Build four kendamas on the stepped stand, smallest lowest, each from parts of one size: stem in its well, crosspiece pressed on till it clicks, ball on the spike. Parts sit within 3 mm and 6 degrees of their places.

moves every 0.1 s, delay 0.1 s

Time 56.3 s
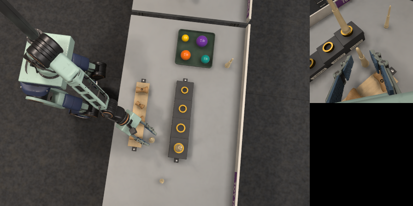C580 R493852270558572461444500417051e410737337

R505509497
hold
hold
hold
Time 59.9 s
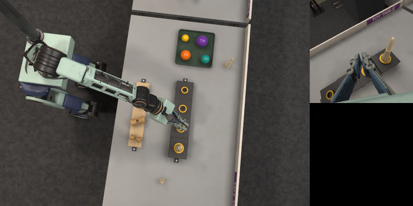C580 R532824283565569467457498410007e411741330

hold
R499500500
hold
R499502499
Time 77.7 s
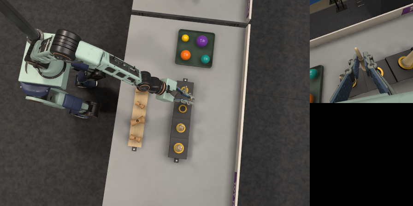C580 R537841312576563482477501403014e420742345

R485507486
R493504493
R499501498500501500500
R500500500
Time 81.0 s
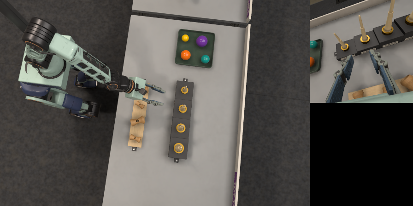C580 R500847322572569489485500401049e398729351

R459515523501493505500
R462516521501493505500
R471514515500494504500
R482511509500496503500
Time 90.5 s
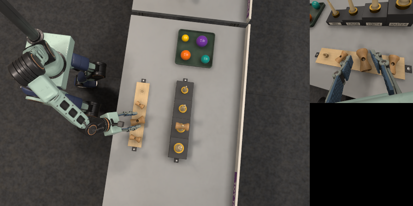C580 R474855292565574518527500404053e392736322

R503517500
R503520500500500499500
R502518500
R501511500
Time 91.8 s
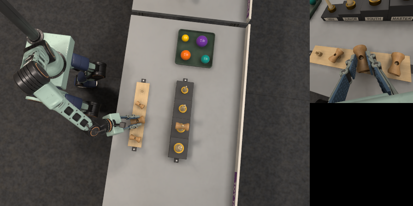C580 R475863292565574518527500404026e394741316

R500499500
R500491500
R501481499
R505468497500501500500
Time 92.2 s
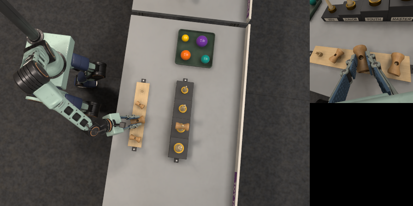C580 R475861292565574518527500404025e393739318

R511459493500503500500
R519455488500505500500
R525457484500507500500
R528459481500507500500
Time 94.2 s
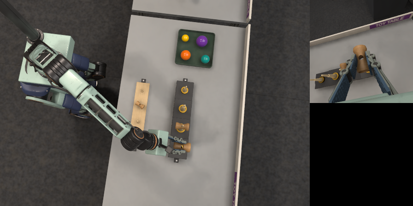C580 R526809258567574492487500401025e416747324

R500510498500500496500
R500512498
R500513500
R500520501
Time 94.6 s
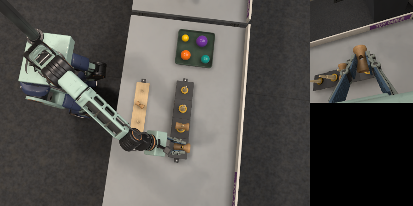C580 R526813258569571492487501401025e415747322

R499526500
R499530499
R500528500
R500522501
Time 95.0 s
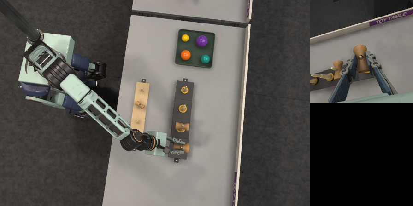C580 R526825258569572492487501401025e416750320

R499515501
R499510500
R498514501
hold
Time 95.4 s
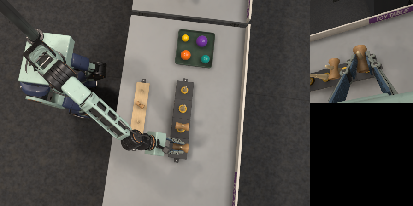C580 R526828258570571491487500401025e416750319

R499513500
R501506499
R501500499
R501498500
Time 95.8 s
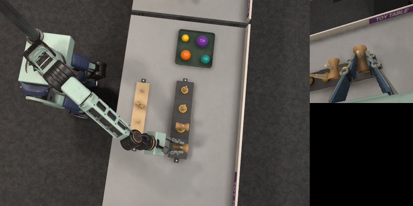C580 R526829258570571492487501401025e416750319

R500498500
hold
hold
hold
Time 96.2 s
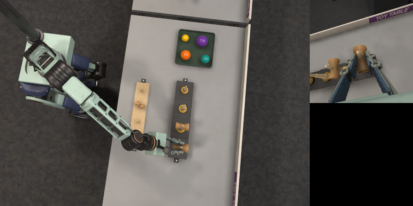C580 R526828258569572492487501401025e416750320

hold
R500500500500500500524
hold
hold
R500500500
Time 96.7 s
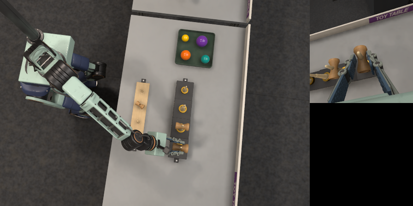C580 R526828258569572492487501401044e416750320

hold
hold
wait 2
R495494501
R487487501
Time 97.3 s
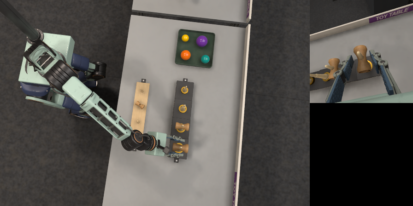C580 R526827258569572492487501401050e416749320

R476481503
R468481505500501500500
R461494507500503500500
R458511509500504501500e471481509
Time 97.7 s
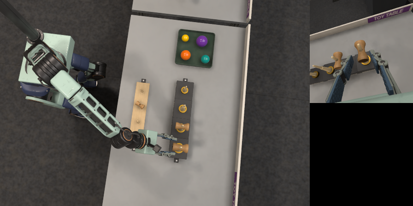C580 R512821260569571490485500401050e406740325

R460526510501504501500e475487504
R464533510501504501500
R466535510500504501500
R464536510500504501500
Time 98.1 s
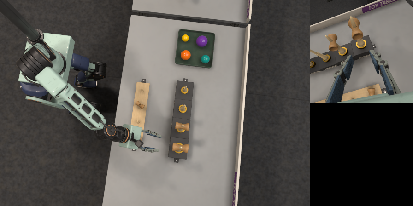C580 R496834265568572485479500402050e396736326

R464534510500505500500
R465534510500505500500
R465532509500504501500
R467529509500503501500
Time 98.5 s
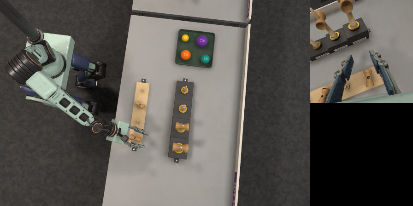C580 R480849269566572480471500404050e387735322

R475521507500503501500
R483514505
R492507503
hold
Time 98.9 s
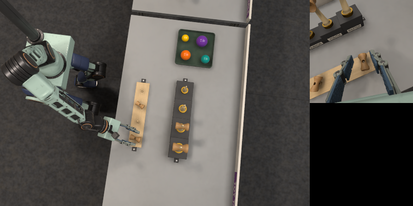C580 R472855271565573478469500405050e387735322

hold
R500500500500501500500
hold
hold
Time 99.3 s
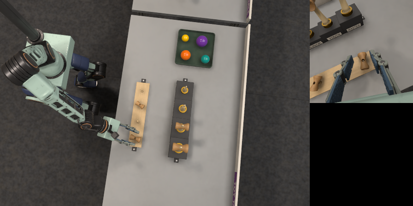C580 R472856271565573478468500405050e387735322

R501508499500500500494
R502517499
R503520500
R501518499
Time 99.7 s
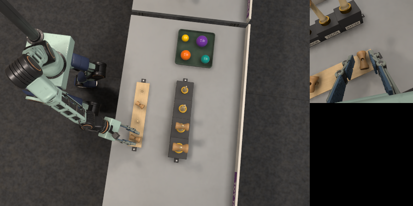C580 R472861271565573478468500405044e391738319

R500511499
hold
hold
hold
R500500500500499501460
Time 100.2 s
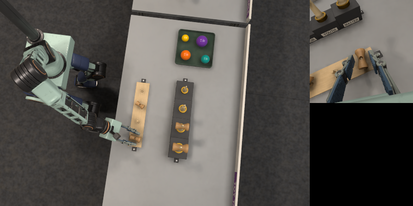C580 R472864271565573478468500405044e393739318

R500500500500499500460
R500500500500500500460
R500500500500500500464
hold
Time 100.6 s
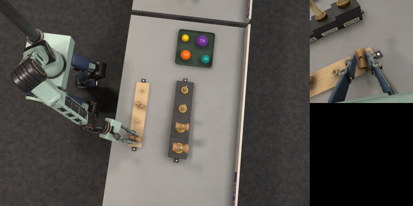C580 R472864271565573478469500405022e392739317

R500500500
R500499500
R500491500
R501482501e487492508
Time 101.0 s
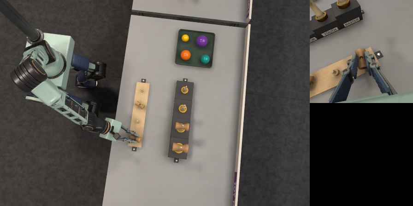C580 R473864271565573479469500405021e391739318

R508472507e484489513
R517467513500499500500
R527469521501498500500
R534474526501497499500
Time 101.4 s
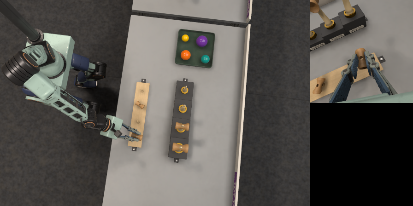C580 R477851275565573479470499405021e386734325

R538475528500496499500
R538475528500496500500
R537476529501496500500
R537476529500496500500
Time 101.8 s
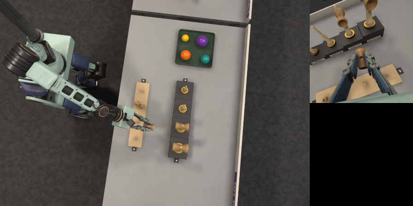C580 R494840287567573483475500403021e391732333

R537475528500497500500
R537475528500497500500
R539477527500496500500
R541480525500496500500
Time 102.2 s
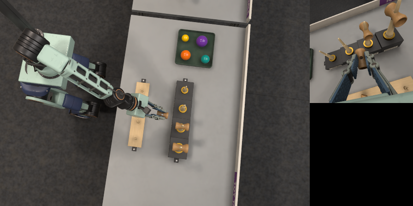C580 R513828301567573487482500402021e399731344

R542488521500497499500
R542495516500497499500
R534502508500497499500
R523505502500498499500
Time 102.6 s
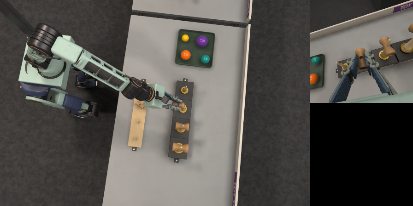C580 R529825308568573490486500401021e411736346

R510503500
R503500500
hold
hold
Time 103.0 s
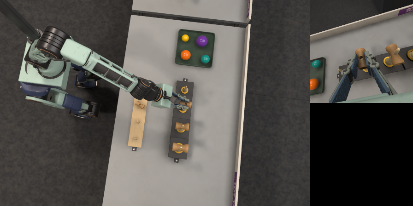C580 R533826308569572491487500401021e413737345

R500505500
R500510500499500499500
R500514500
R500517499499500499500
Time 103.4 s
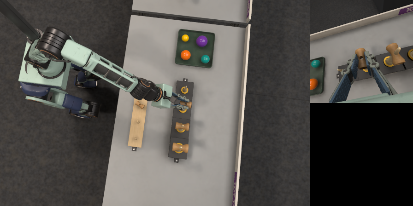C580 R533829308569572490487499401021e414738344

R500522499
R500527500
R499524500
R499518500
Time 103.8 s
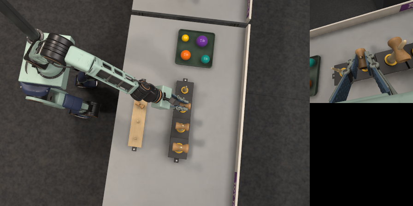C580 R533839308570571490487499401021e416741338

R499513500
R498514501
hold
hold
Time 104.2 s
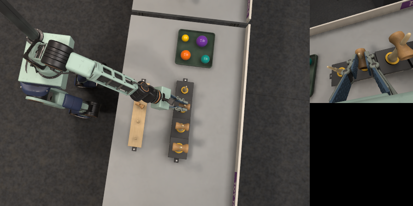C580 R533841308571570489487498401021e415742334

R500507500
R501501500
R501500500
hold
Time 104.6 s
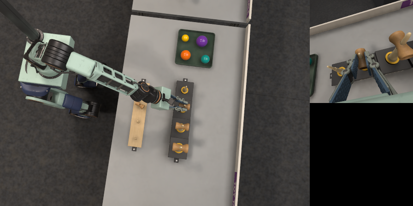C580 R533841308570571490487499401021e416741337

hold
R500500500500500500519
hold
hold
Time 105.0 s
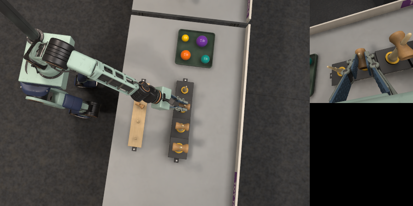C580 R533841308570571490487499401027e416741337

R500499500
hold
hold
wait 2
R493498501
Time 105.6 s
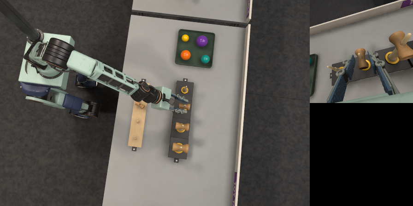C580 R533841308570571490487499401040e416741337

R484495502
R471491503500501500500
R462492505500502500500
R455497506501506501500
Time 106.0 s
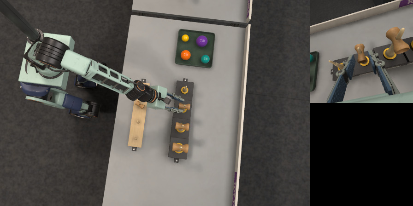C580 R524838309570571489486498401040e406736337

R453506506501509501500
R454515507501512501500e475490502
R453521505501515502500e484492507
R456523508502516502500e490494509
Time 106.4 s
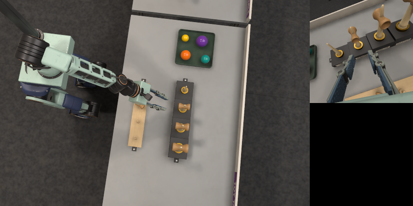C580 R503842312567571479471499404040e394731338

R455525506501516503500e494496509
R457525505501515503500e498498508
R461522505501514502500
R471517504501511501500
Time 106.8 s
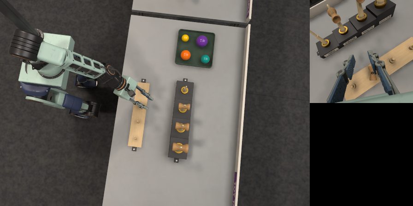C580 R485852314559574466450500413040e392729341

R481512503501508501500
R491507501
R497502500500501501500
hold
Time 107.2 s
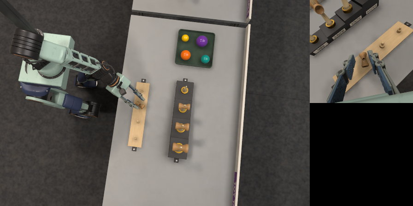C580 R477856315555574461442500419040e393730341

hold
R502508499
R502516498
R502519497
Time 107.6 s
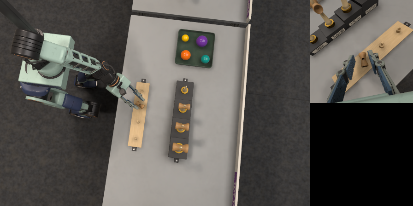C580 R478858315554574461442500419040e396732338

R502517498
R501510499
R500503500
hold
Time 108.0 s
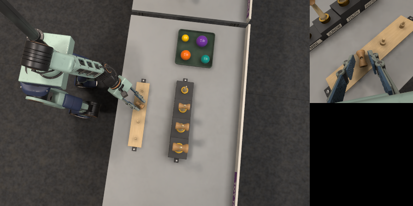C580 R479864314554574461442500419040e400735333

hold
R500500500500499500460
R500500500
hold
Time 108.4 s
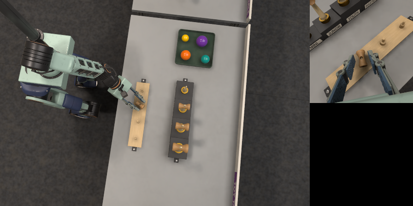C580 R478864314555574462443500418037e400735333

hold
hold
hold
R500499500
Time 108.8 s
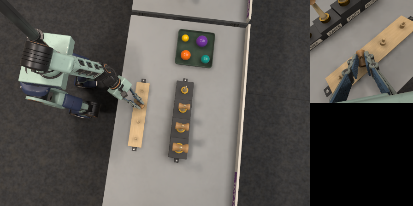C580 R478864314555574462443500418018e400735332

R501492500
R502483500
R509473503500499500500
R519467506500496500500
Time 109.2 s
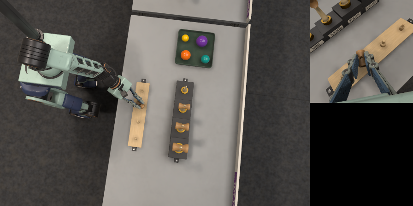C580 R479859314555574462443500418018e395731339

R531470510500493500500
R541475513500490500500
R544479514500489500500
R545478514500489499500
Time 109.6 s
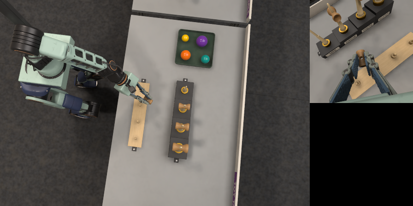C580 R494847319558575468453499412018e395729345

R546477514500489499500e511505494
R545478514500489499500
R544479513500489499500
R545481513500488499500
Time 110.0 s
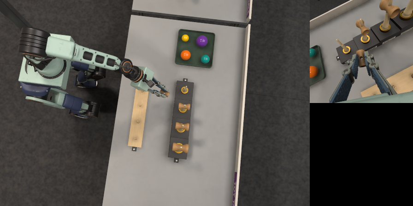C580 R514838326563575478468500405018e401733340

R544488513500488499500
R542494512500489499500
R532501510500492499500
R521505507500494499500
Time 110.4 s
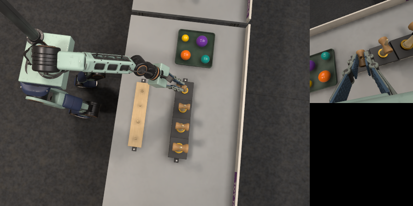C580 R532833331565575489483500401018e410741328

R509504503
R502501501
hold
hold
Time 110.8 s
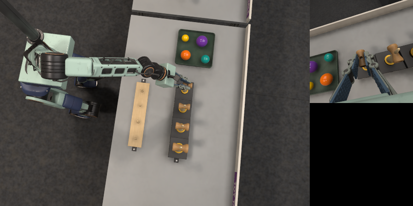C580 R536834332566574492487500401018e412743327

R499505500500500501500
R499509500499500501500
R499513500
R499514500
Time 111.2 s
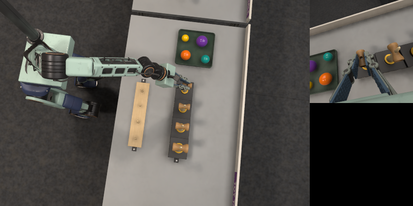C580 R536837332566575491487499401018e414743328

R500519500
R500525500500500501500
R499523501
R499515501
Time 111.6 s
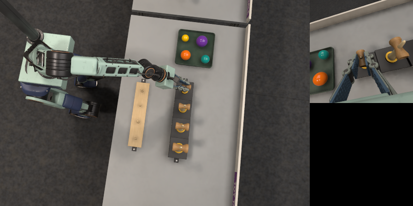C580 R536846333565575491487499401018e418745330

R499511500
R498514500
R498514500
R499512500
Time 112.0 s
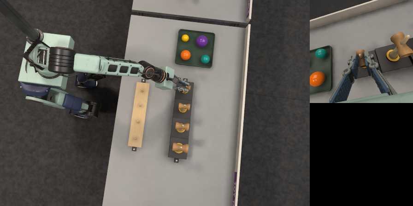C580 R535848332567574491487499401018e419745333

R500507500
R501501500
R501500500
hold
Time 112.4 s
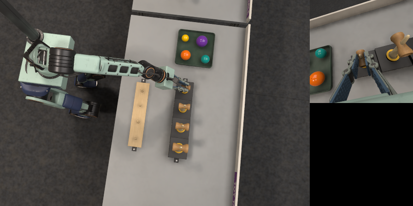C580 R535848333565575491487499401018e418745331

hold
R500500500500500500517
hold
hold
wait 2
